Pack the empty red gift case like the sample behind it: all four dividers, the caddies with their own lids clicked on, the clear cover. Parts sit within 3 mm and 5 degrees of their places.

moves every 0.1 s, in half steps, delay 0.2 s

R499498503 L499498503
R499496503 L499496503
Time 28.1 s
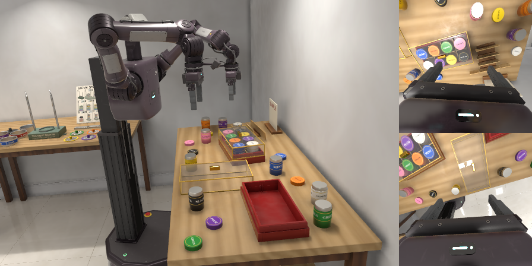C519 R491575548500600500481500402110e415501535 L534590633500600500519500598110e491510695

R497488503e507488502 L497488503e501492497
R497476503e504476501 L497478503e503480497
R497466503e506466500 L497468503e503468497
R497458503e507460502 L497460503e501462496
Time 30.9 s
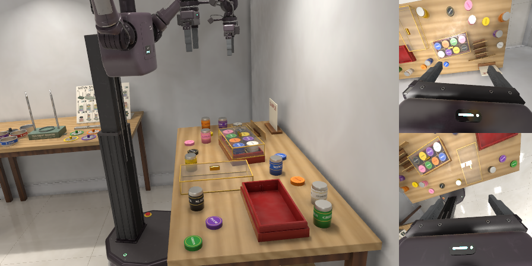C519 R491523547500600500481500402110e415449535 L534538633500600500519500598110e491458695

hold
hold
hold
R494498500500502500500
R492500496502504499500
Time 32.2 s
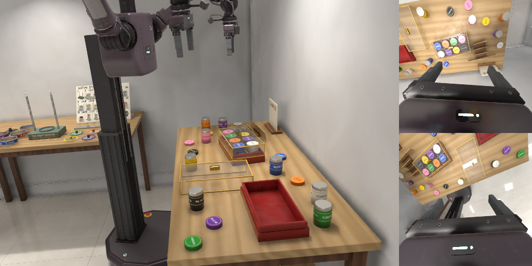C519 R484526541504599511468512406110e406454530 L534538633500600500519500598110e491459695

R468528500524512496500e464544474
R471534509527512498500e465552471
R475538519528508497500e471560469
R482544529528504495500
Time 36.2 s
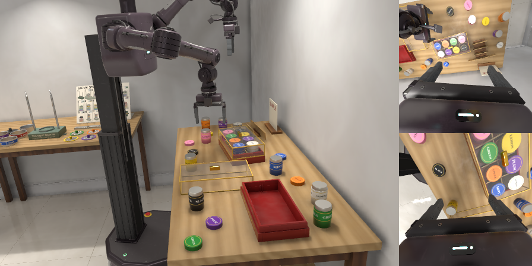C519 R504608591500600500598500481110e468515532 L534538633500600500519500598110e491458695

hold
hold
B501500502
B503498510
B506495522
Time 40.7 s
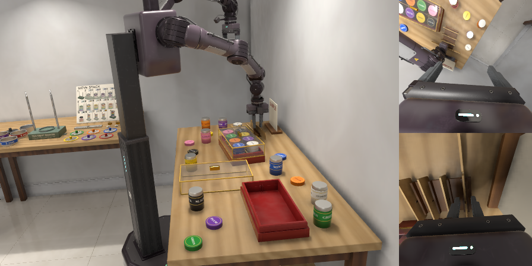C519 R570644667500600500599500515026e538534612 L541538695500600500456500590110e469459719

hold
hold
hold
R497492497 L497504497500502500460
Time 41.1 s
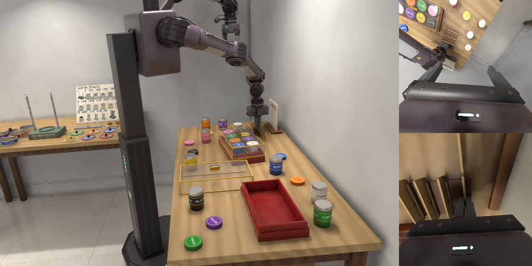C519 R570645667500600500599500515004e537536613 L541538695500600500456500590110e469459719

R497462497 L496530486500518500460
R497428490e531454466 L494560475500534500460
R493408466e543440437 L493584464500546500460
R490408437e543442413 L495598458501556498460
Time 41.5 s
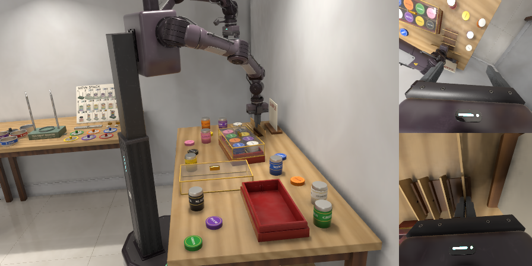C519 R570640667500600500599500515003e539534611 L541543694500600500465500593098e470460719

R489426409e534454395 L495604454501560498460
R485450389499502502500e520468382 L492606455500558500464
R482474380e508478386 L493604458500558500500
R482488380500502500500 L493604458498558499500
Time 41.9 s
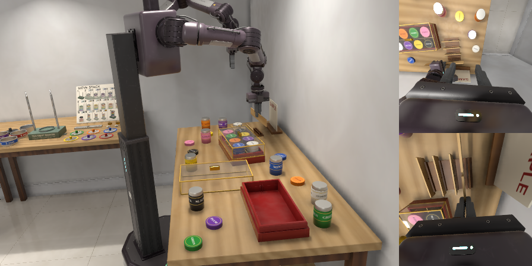C519 R568623652501600500599500515003e548521591 L540565685500600500506500600040e476466719

R482496380500502500500 L493606459498558499500
R482498380 L494606462501558498500
R483500378 L493604459501560498500e543566466
R482500380497502501500 L493602459499560497500e538580475
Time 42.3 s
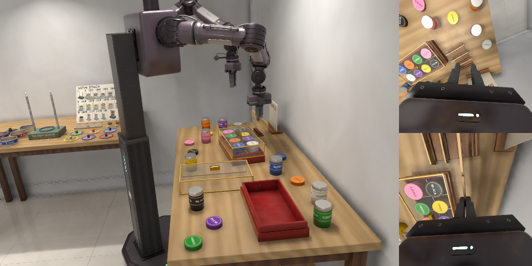C519 R565620625500600500599499513003e547517564 L539589675499600500549500587026e486476714

R484498382 L493604459498558499500e534598480
R482498382500502500500 L492604461500558500500e529604478
R482498380 L494604462501558498500e521604469
R483498378500502500500 L495600460499558497500e510604470
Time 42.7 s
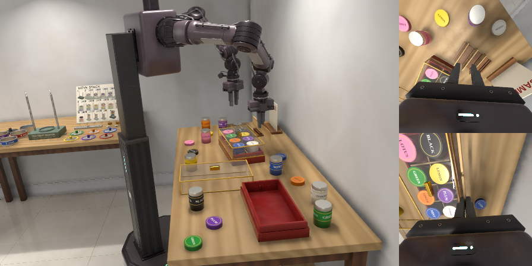C519 R562620598500600500599500512003e538514542 L538612666499600500582501557026e494493708

R482498380 L493584466499548497500e505594472
R484496382498502499500 L493562477501536498500e498568476
R484498380498502499500 L495534490500520500500e497540484
R484498380
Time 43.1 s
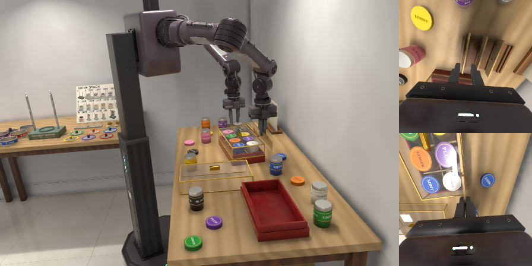C519 R559620571500600500599500511003e522511523 L537633658500600500598500521026e497515702

R482498380500502500500
R482498380 L497498501501500498500
R482498380498502499500 L497498501
R484498380498502499500e457496485
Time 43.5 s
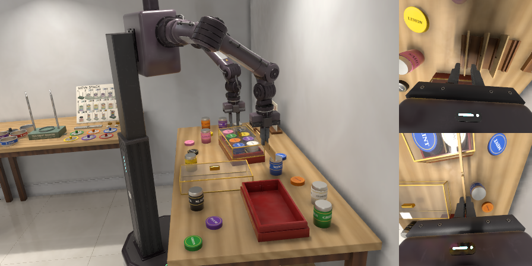C519 R555620544500600500600500509003e504509513 L537636657500600500599500515026e497520701

R484498380e464500488
R484496382500502500500e473498493
R482496380e484494497
R482498380498502499500e494500498
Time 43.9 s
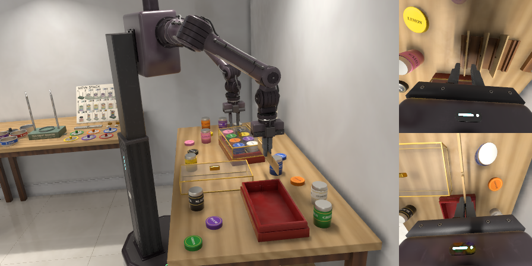C519 R552620517500600500600500508003e493507509 L537636657500600500599500515026e497520701

R484498380e508500503
R484500382e523498508
R482508382500502500500e539508509
R483516389
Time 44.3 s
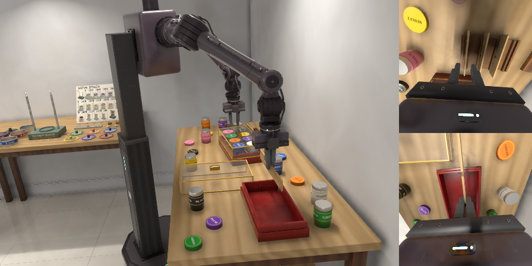C519 R549620490500600500600500507003e490507508 L537636657500600500599500515026e497520701

R490524412498502499500
R492530438
R495520471
hold
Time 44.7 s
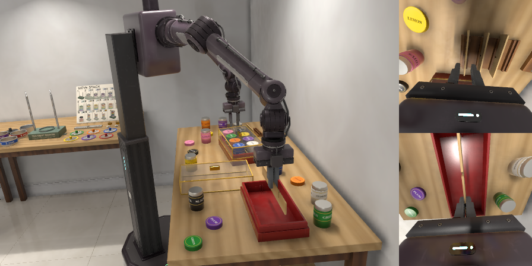C519 R547626468500600500600500506003e500509511 L537636657500600500599500515026e497520701

hold
hold
hold
hold
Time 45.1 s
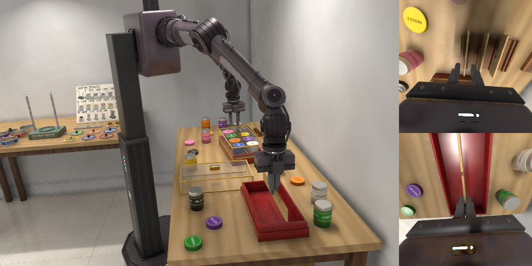C519 R547628466500600500600500506003e504510512 L537636657500600500599500515026e497520701

R496496505
L496498501
hold
hold
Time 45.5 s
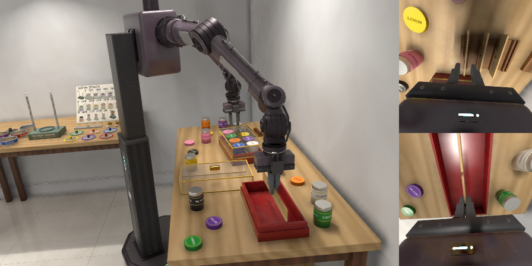C519 R546628466499600500600501506003e504510512 L537636657500600500599500515026e497520701

hold
R497502520496500499500e499490497
R498506537492500499500e491486497
R494508542490500499500e487486495
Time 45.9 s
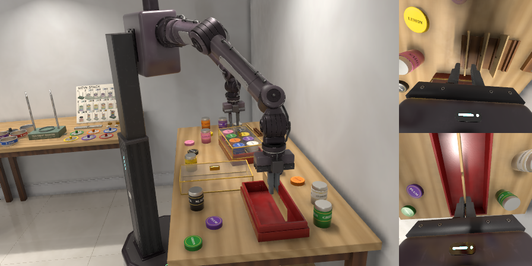C519 R546628467500600499600500505003e503510512 L537636657500600500599500515026e497520701

R496508541492500499500e492496497
R496516524e511506504
R501522511498500499500e525510508
R498518506e523506508
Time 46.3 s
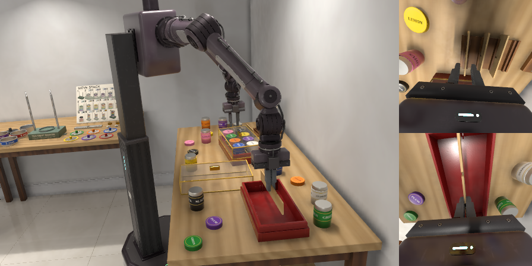C519 R546630475500600493600500506003e500507511 L537636657500600500599500515026e497520701

R497510509
R496506511
R496504511
R497510508503500499500
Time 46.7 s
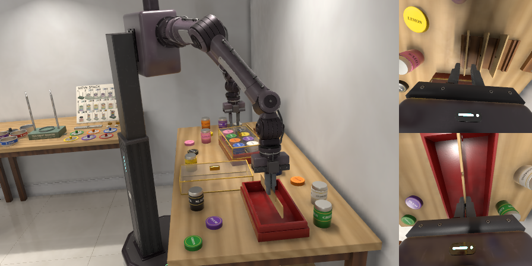C519 R546635477500600492600500506003e503508512 L537636657500600500599500515026e497520701

R498518506508500501500
R499522504510500501500
R499522504508498501500
R499524504506498500500
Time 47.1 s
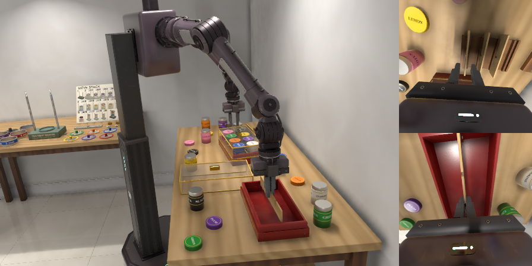C519 R546638477500600496600500505003e505509513 L537635657500600500599500515026e497520701

R497524503
R497520503
R497514503
hold
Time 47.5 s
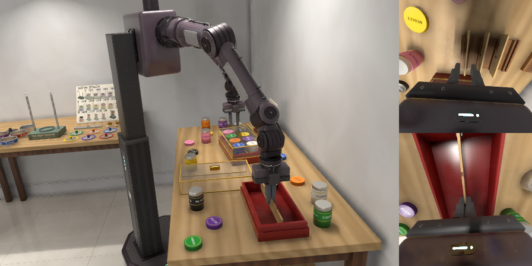C519 R546644477500600500600500506003e511514516 L537636657500600500599500515026e497520701

hold
hold
L498520499e498526489
L498540499e495548484
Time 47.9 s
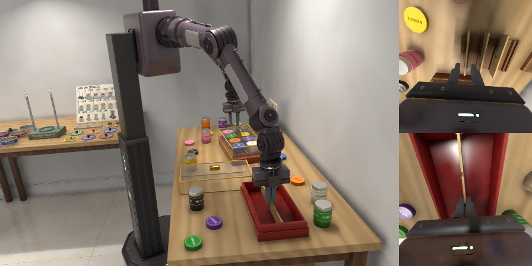C519 R546645477500600500600500506003e512516517 L537636657500600500599500515026e497520701

L498544499e491552484
R497498503500500500517 L497536501500502500475e490544486
L497522503
hold
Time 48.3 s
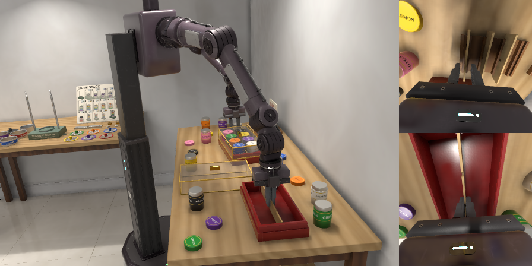C519 R546645477500600500600500506003e512515517 L537643656500600500599500515026e496528699

hold
R497496501
hold
R497490501 L496492501
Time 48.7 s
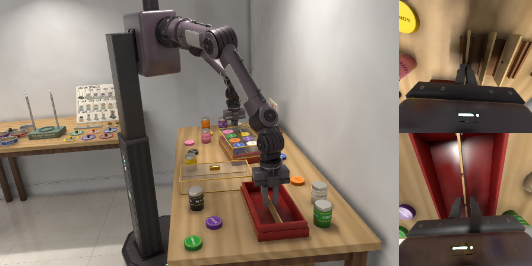C519 R546645477500600500600500506020e513516517 L537645657500600500599500514004e495531699

R497460501 L494462504e497492520
R497428508501500498506 L489428513500506500500e495472545
R498416544e438446470 L470418543500524500500e491448569
R500422580 L454424573500542500500e481434586
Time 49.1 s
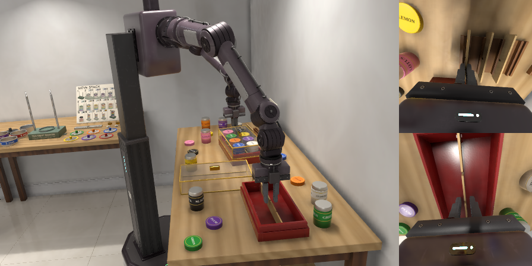C519 R547640477500600500600500506020e510513516 L537640657500600500599500514003e494530701

R503444607499498502500 L442444594500554500500e469434591
R507470621 L437462603499558502500e457442587
R508490625 L434468604499560502500e449444582
R508498623500498500500 L436470600499560502500
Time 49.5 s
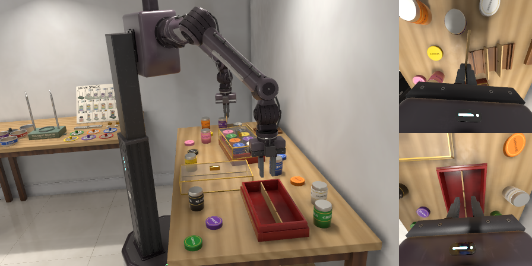C519 R547626496500600500600500507026e496502510 L527625674501600500598499480003e490516720

R506500623 L443474584500552500500e440470564
R504500624 L454480565500538500500e444488553
R505500627502498501500 L475490536500522500500
R506500625 L492498512
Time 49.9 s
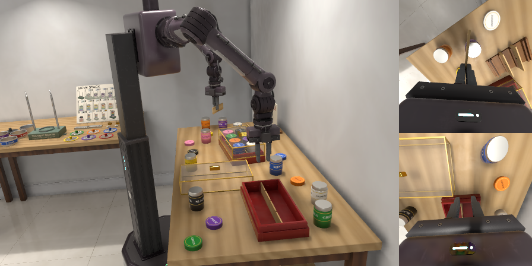C519 R549625523500600499600500508026e496502510 L514619694500600500582500443003e476506738

R506500623500498500500
R506500623
R506498625
R503498626500498500500
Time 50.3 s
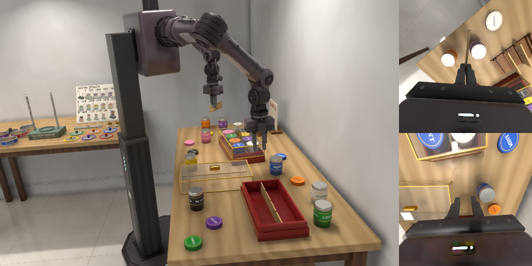C519 R551625550500600499600500509026e505507513 L513619697500600500578500438003e472505741

R503498626
R504498624500498500500 L497498501
R506498625e576532573
R506498623500498500500e573532582
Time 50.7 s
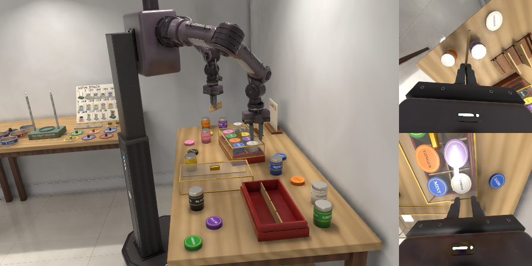C519 R552625578500600499599500510026e520515522 L513619697500600500578500438003e472505741

R506498623e566534591
R504500624502498501500e558532596
R506498625e551530604
R504498624501498498500e544524611
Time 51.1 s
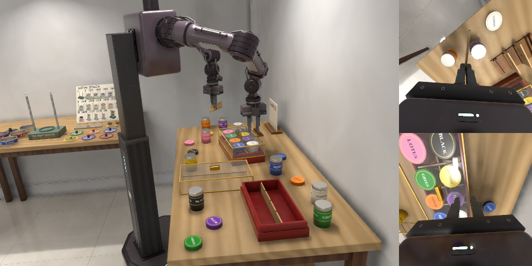C519 R554625606500600499599500512026e535522539 L513619697500600500578500438003e472505741

R504498624
R506498625500498500500
R506500625
R504504622500498500500
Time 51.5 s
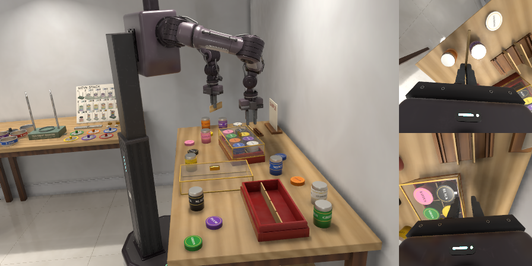C519 R556625633500600500599500513026e544528562 L513619697500600500578500438003e472505741

R503514620
R503524613501498498500
R502538585
R501546551
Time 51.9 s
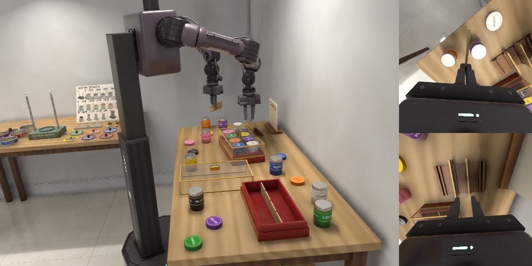C519 R557628660499600499599501514026e545532589 L513619697500600500578500438003e472505741

R502532520
hold
R499500496
hold
